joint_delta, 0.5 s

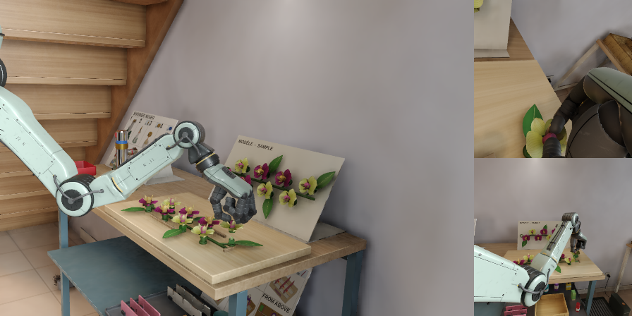R joints 19 36 92 -7 -92 10, 725 -229 84, 0 0 -100, 85 -52 -1, 1, tips 22 40 129, 24 67 132, 8 54 76, -13 52 68. Torso joints 546. Camera 424 -1309 481, 26 95 -19, 96 -26 5

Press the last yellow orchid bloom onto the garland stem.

R500484495501526501499t501508497i501493497m500500501r500500500
